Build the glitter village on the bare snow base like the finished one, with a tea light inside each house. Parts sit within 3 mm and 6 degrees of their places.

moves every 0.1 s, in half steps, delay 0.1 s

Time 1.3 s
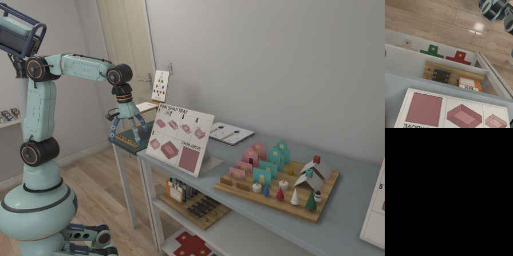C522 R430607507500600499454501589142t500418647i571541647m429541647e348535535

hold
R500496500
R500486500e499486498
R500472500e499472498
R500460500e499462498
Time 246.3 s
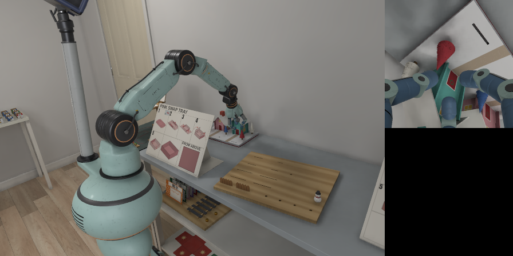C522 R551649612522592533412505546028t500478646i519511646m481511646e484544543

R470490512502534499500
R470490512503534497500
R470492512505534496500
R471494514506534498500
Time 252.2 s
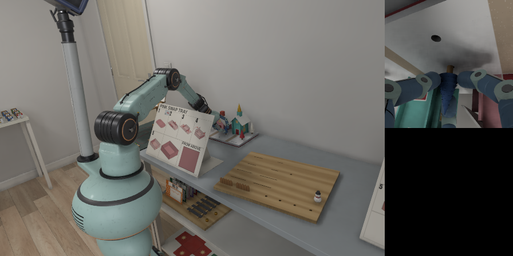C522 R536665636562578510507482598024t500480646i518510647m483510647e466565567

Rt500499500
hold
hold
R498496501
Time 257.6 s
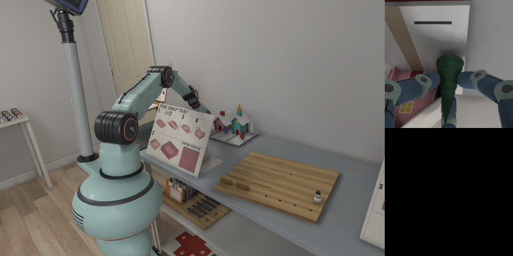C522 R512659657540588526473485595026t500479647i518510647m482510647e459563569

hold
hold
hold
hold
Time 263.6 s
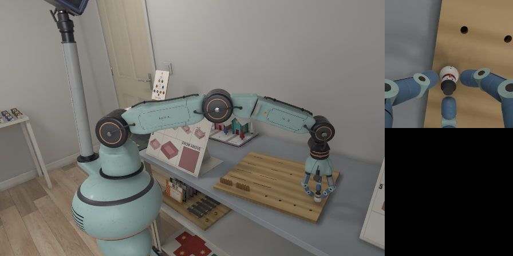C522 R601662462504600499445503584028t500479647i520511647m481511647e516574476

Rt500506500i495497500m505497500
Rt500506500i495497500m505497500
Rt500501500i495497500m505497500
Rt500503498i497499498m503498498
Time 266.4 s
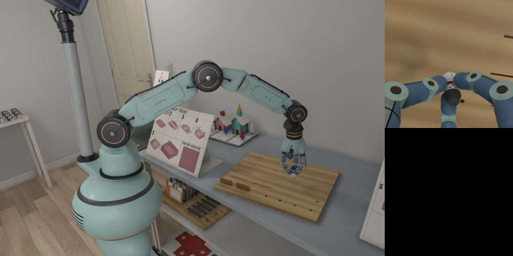C522 R587654493503600500448502585011t500489645i514507646m487507646e509550493

R455502599
R455500599501502502500
R455502597501502504500
R457502597503504503500m514497494
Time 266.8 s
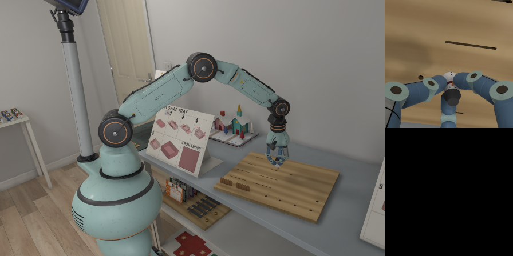C522 R578655514502600501450500586011t500489646i514507646m487507646e505544503

R457502597i486497493
R457502597503502501500
R456502595503502501500
R455502597501504504500
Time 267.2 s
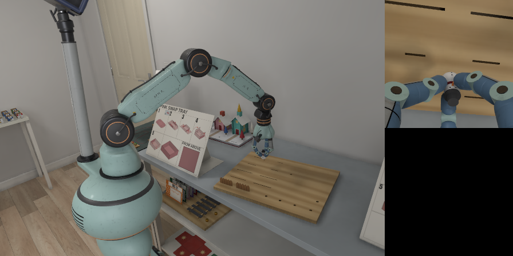C522 R568655536501600502452498588011t500489646i513507646m487507646e501542514

R457502597t500502499m514498493
R457502597503502501500
R457502597503502501500
R456500595503502503500
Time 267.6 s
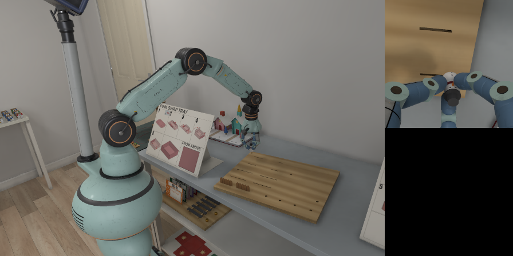C522 R559656557500600503454497589011t500489646i513507646m487507646e496542525

R455502597503502503500
R457502597503504501500
R455502599
R455502599503502501500i485497493
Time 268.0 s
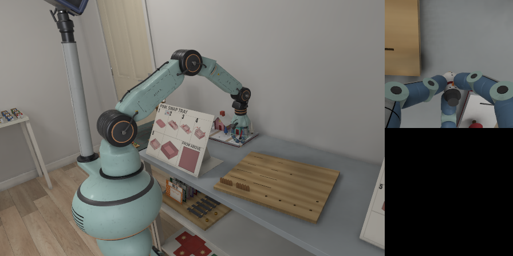C522 R549656578498600504456495590011t500489646i513507646m487507646e491544535

R457502597503502503500
R455502597503502503500
R455504597501502502500
R457504597501504502500
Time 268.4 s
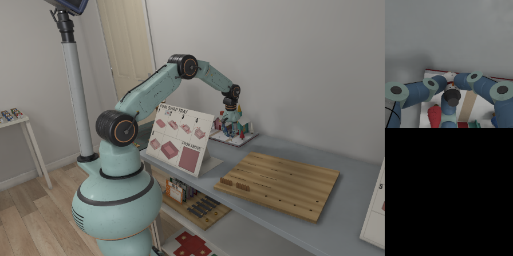C522 R539656600497600506457494590011t500489645i513507646m487507646e486550545

R455506597503504501500t500501500
R458510590503502501500
R463514580503502501500
R477520552
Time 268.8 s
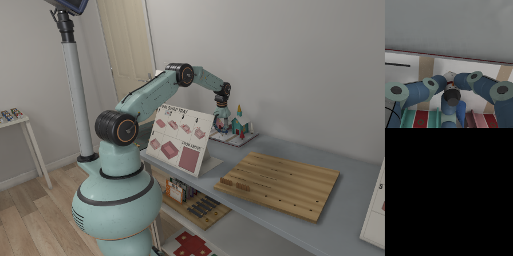C522 R530658620496600506459493591012t500489646i513507646m487507646e482561555

R489524525
R496516508
R500506500503500501500
hold
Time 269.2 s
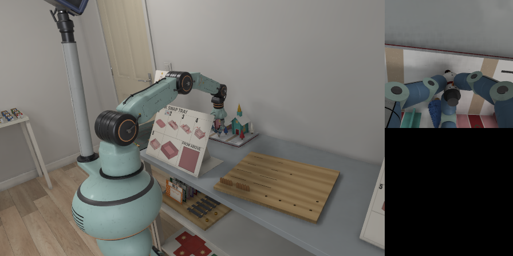C522 R527662628496600507460492591012t500489646i513507646m487507646e480569559

hold
hold
R500500500497500499500
R500502500496500499500
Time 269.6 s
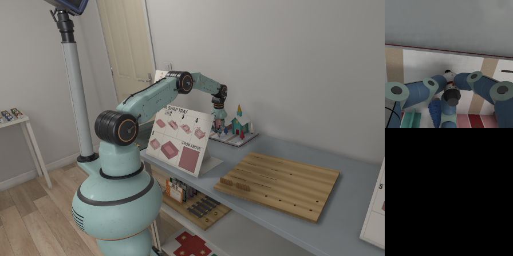C522 R527662628495600507460491591012t500489646i513507646m487507646e480569559

R501502502496500499500
R501502502496500499500
R500504500
R500508500
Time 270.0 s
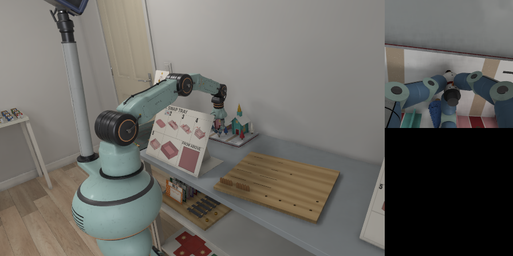C522 R527662628496600504460495592012t500489646i513507646m487507646e480572560

R502512499
R500514500
R500510500
R500504500
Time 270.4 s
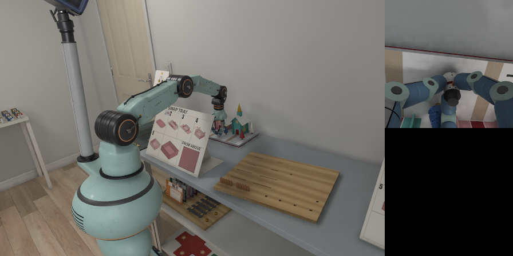C522 R527665628496600504460495592012t500489646i513507646m487507646e480574560

R500502500
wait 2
R500502500i489497494m511498495
Rt500501500i496499499m504499499
R500502500t500499500i501501500m499501500
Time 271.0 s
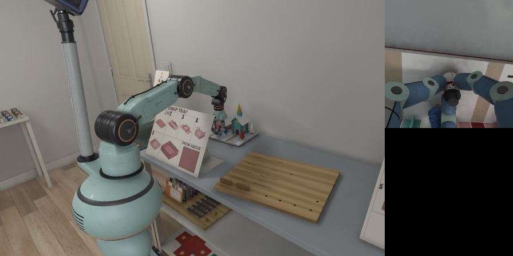C522 R527665628496600504460495592012t500489646i513507646m487507646e480574560

Rt500496500i503502500m497502500
Rt500494500i504503500m496503500
R500500500t500491500i505504500m494504500
R500486500i503502500
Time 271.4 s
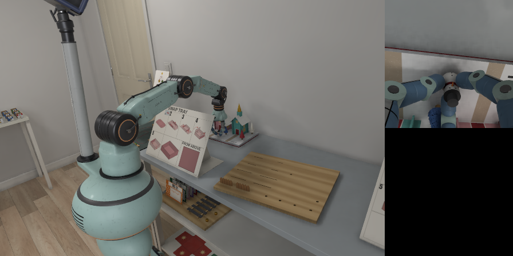C522 R527665628496600504460495592018t500485646i516509646m484509646e480574560

R500470500m499501500
R503452495498502501500
R504442486498504501500t500500501
R511450469500508500500
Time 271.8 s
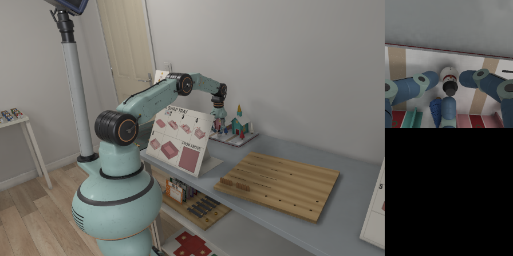C522 R527659627496600504461495592028t500478646i519511646m481511647e480570559

R518462447500512500500
R527482423498518501500
R534498406497524499500
R537504397497526499500
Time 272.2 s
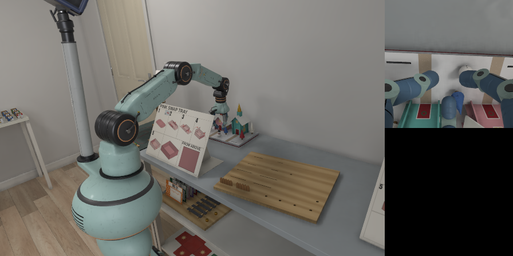C522 R531651617496600504469495595027t500479647i519511646m481511646e481556553

R537504395496526501500
R535506396496526501500
R533506396497526499500
R530504395497526499500
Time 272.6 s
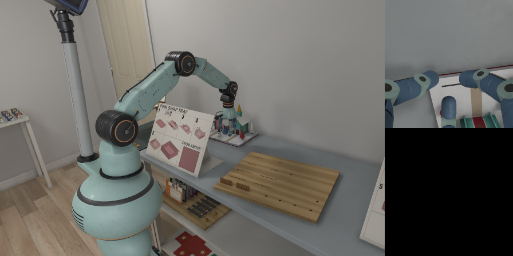C522 R539653594497600503489497599027t500479647i519511646m481511646e485545542

R527504392498526501500
R521506394498526501500
R515506394496526499500
R508506392496528499500
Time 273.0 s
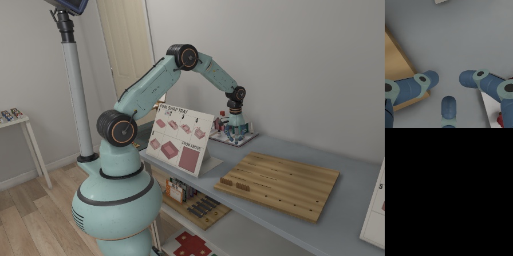C522 R544654571498600503508497600027t500479647i519511646m481511646e489538531

R499506391497528499500
R488506390497526499500
R481504393497526499500
R468504397497526499500
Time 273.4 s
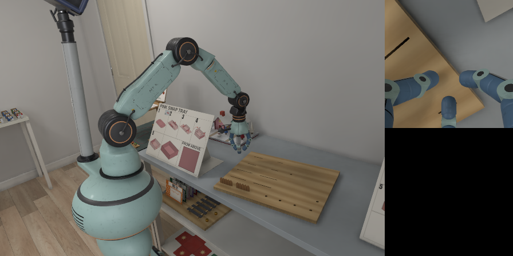C522 R544655547499600502528499596027t500479647i519511646m481511646e489531521

R456506399498526501500
R447506406498524501500
R441506406497524499500
R440504410497524499500
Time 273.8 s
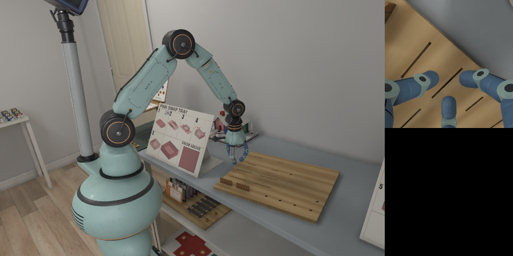C522 R535656525500600501546499589027t500479647i519511646m481511646e487523511

R444508415498522501500
R459516436498516501500
R473522458498510501500
R487514481498506501500
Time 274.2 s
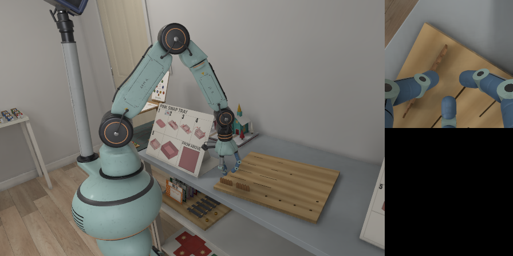C522 R523658508501600500559499581027t500479647i519511646m481511646e484518503

hold
R500500500
hold
R500504500
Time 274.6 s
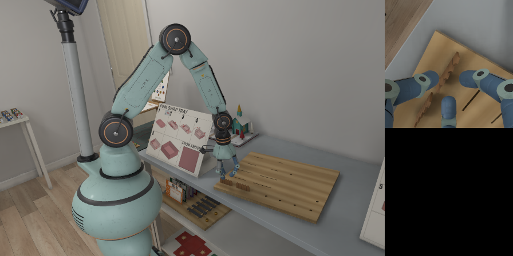C522 R522660505501600500561500579027t500479647i519511646m481511646e485519502

R500516500
R501528502
R501530502
R500526500
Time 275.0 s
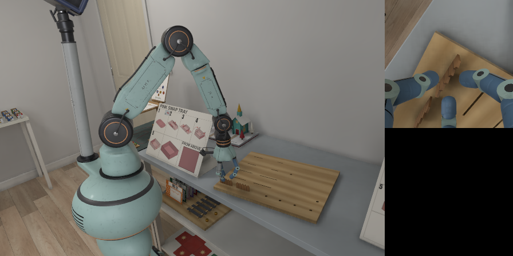C522 R522663505500600500561500579027t500479647i519511646m481511646e487521503

R500514500
hold
R500500500
hold
Rt500506500i496498500m504498500
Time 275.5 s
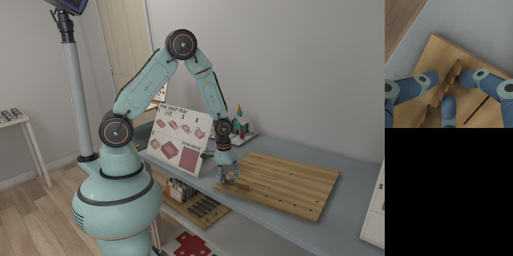C522 R522667505500600500561500579027t500479647i519511646m481511646e490524503

hold
R500502500t500506500i496498500m504498500
Rt500506500i496497500m504497500
Rt500506500i496497500m504497500
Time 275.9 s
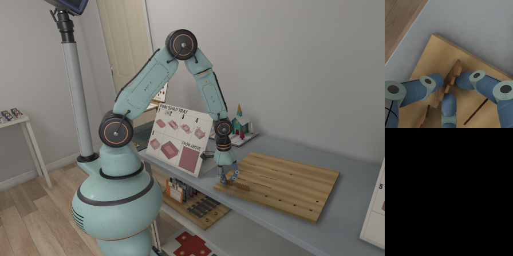C522 R522667505500600500561500579017t500485647i515509647m485509647e490524503

Rt500506500i496497500m504497500
Rt500506500i495498500m505498500
Rt500501499i498499500m505497500
Ri500500499m505497500
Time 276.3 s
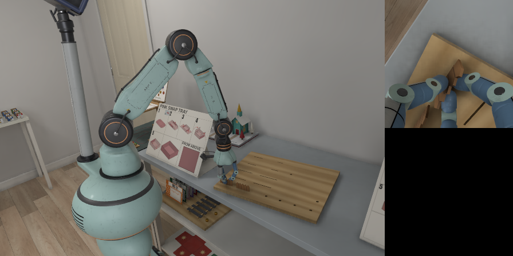C522 R522667505500600500561500579007t500491648i511507647m489507647e490524503

Rm506496499
Rt500504499i497498499m503497498
Rt500509497i492495497m507495495
R500498500t500512494i487492493m511492492
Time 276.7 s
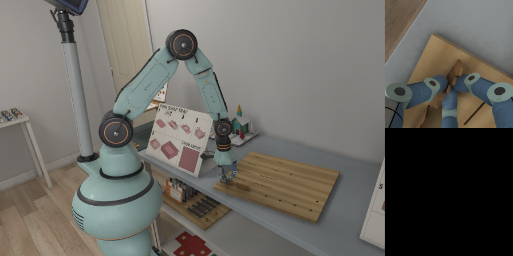C522 R522667505500600500561500579004t500490647i510506646m493505647e490524503

R500488500t500513493i488492492m512491491
R500476500i490492493m511490492
R500464500
R500458500i490492493m512491492
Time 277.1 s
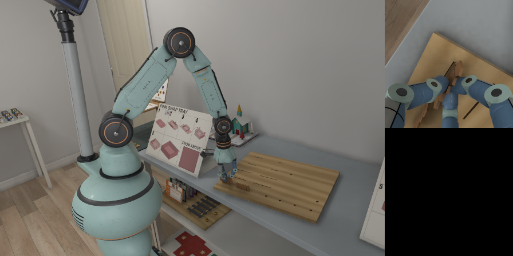C522 R522664505501600500561500579001t500491647i507505645m494505646e488522503

R500472500
hold
hold
R515492518
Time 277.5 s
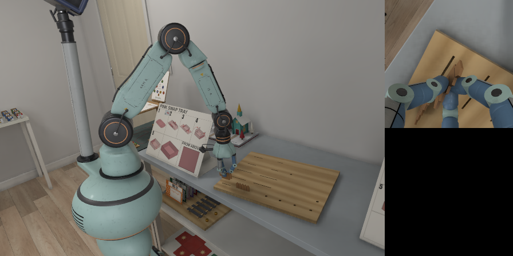C522 R522659505501600500561500579000t500491647i507505645m495505646e484518502

R528484539
R544488561499502503500
R555496576
R563500587500504500500
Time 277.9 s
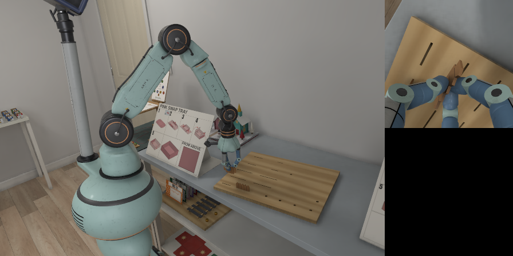C522 R529657515500600499562501578000t500491647i507505645m495505646e485519506

R560502585
R555504589500502500500
R550504593500504500500
R543504597502504499500
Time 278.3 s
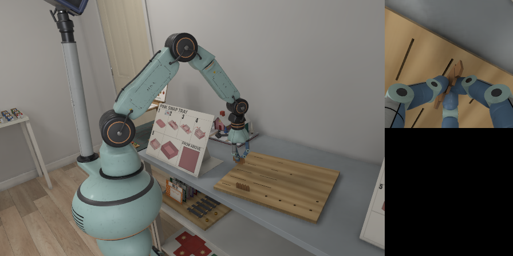C522 R542657534499600498564502577000t500491647i507505645m495505646e489527515

R534504601502504499500
R524502604
R516502604500502500500
R508504607500504500500
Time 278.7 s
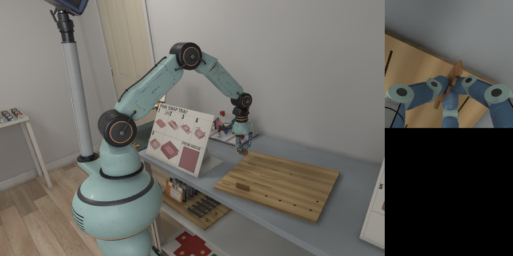C522 R549658556499600498566502575000t500491647i507505645m495505646e492536525

R501504605
R493504606503504501500
R491504604
R489506605500502500500
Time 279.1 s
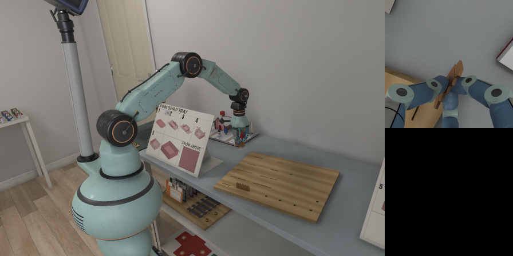C522 R549658579498600498568503573000t500491647i507505645m495505646e492547536

R488508603500504500500
R489510599
R492514583500502500500
R495522554
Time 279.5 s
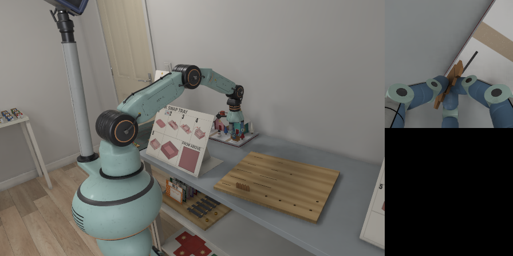C522 R546660601498600498570503572000t500491647i507505645m495505646e490561547

R498526526
R499516509
hold
R500500500502500499500
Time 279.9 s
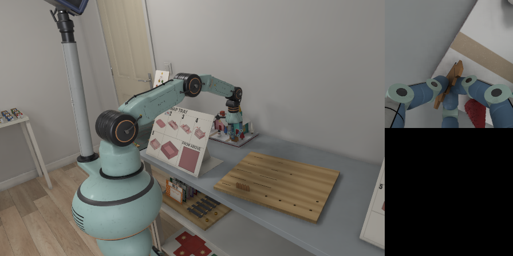C522 R546664606498600497570503571000t500491647i507505645m495505646e489571551

hold
hold
R500502500499502498500
hold
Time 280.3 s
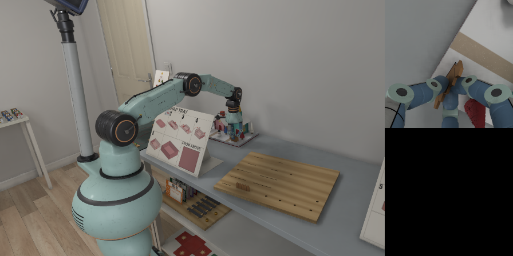C522 R546664606498600498570503571000t500491647i507505645m495505646e489570551

R500502500499500498500
hold
R499504498
R499508498
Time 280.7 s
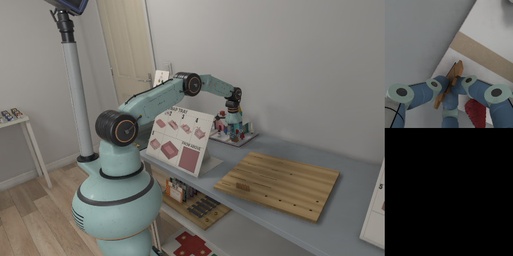C522 R546665606499600498570502571000t500491647i507505645m495505646e489570551

R500510500
R500510500
R500510500
hold
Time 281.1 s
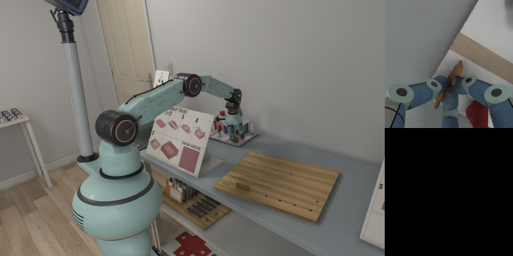C522 R546667606499600498570502571000t500491647i507505645m495505646e489571551

R500502500
hold
hold
R500502500t500506497i495496497m506495496
Rt500499500i499500500m501500500
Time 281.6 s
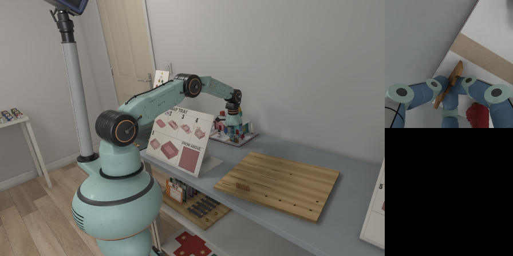C522 R546667606499600498570502571000t500491647i507505645m495505646e489571551

Rt500498500i502501500m498501500
Rt500496500i504502500m496502500
Rt500490499i509505500m490505500
R500498500t500482499i516508501m482509500
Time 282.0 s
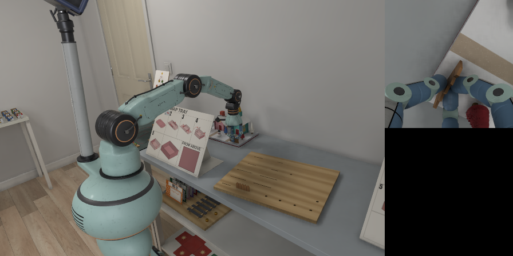C522 R546667606499600498570502571006t500488647i508507645m493507646e489572551

R500486500t500487499i512506501m486506500
R501474497t500493500i508503501
R503464489t500499500
R502460476
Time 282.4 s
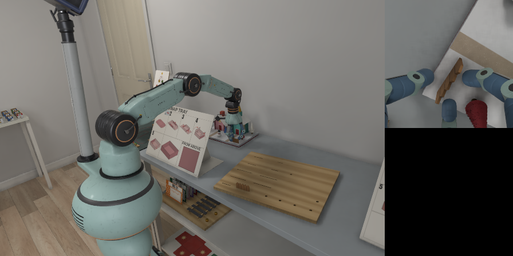C522 R546665606499600498570502571037t500472646i522513646m477513646e489570551

R506464449503498501500
R510478423503498503500
R514486404504498505500
R514492396504498505500
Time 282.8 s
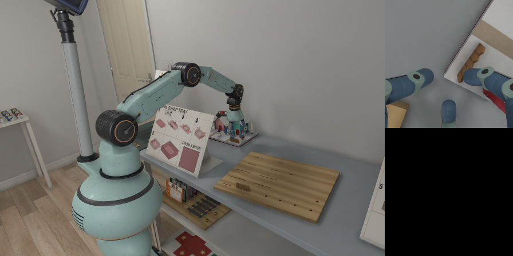C522 R547658596499600499570502572038t500472646i523513647m476514646e490557545

R511494393504496505500
R509496394504496505500
R506496392504498505500
R504496393501498504500
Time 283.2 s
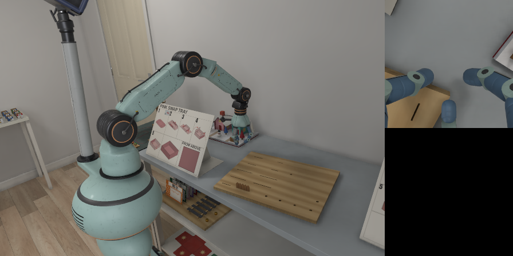C522 R549656573495600503568501573039t500472646i523513647m476514646e493545533

R502496394501496504500
R499496397504496505500
R495494396504496505500
R490494396503498503500
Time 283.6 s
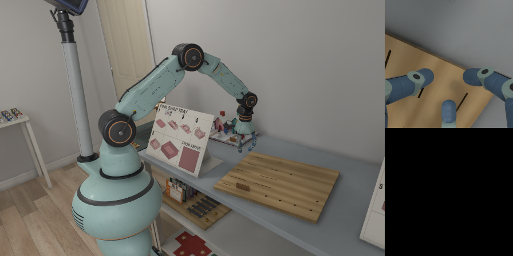C522 R549656550492600505566501575039t500472646i523513647m476514646e494537521

R488494396503498503500
R484496396504496505500
R480496395504496505500
R478494398501496504500
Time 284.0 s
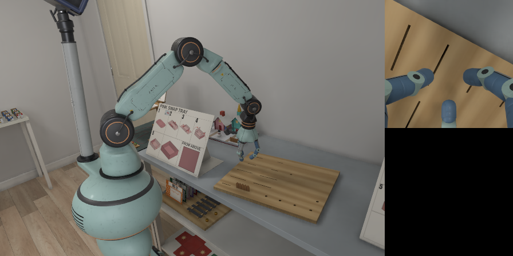C522 R546654527489599509564500577039t500472646i523513647m476514646e494530509

R475494399501496504500
R476496403504498505500
R478504408504498505500
R482512420501498504500
